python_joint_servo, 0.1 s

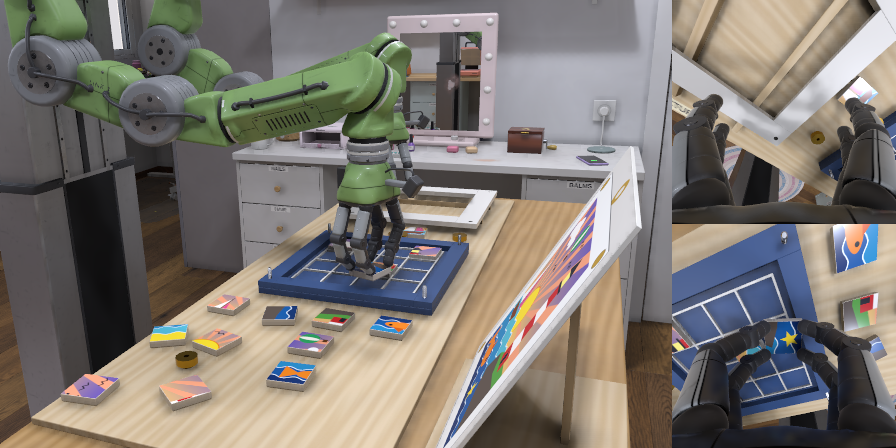R joints -10 1 56 45 134 128 -107, 547 -113 66, 0 -1 -100, -31 -95 0, 28, tips 18 -21 146, 18 23 146, -18 23 146, -18 -24 146. L joints 12 -22 67 65 125 142 -118, 453 277 85, 0 0 -100, 64 -77 0, 126, tips 18 74 147, 18 -74 147, -18 -74 147, -18 74 147. Torso joints 790. Base. Camera 847 -983 400, -36 89 -29, 93 37 -3
right.servo_j([-0.183, 0.025, 0.979, 0.783, 2.340, 2.230, -1.867])
right.gripper.move(0.028)
right.move_thumb(0.018, -0.021, 0.146)
right.move_index(0.018, 0.023, 0.146)
right.move_middle(-0.018, 0.023, 0.146)
right.move_ring(-0.018, -0.024, 0.146)
left.servo_j([0.212, -0.385, 1.166, 1.140, 2.174, 2.483, -2.062])
left.gripper.move(0.126)
left.move_thumb(0.018, 0.074, 0.147)
left.move_index(0.018, -0.074, 0.147)
left.move_middle(-0.018, -0.074, 0.147)
left.move_ring(-0.018, 0.074, 0.147)
torso.move(0.790)
base.move(0.000, 0.000, 0.000)

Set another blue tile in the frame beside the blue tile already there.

right.servo_j([-0.209, 0.011, 1.005, 0.752, 2.358, 2.205, -2.102])
right.gripper.move(0.013)
right.move_thumb(0.018, -0.007, 0.140)
right.move_index(0.018, 0.000, 0.137)
right.move_middle(-0.018, 0.000, 0.137)
right.move_ring(-0.018, 0.000, 0.137)
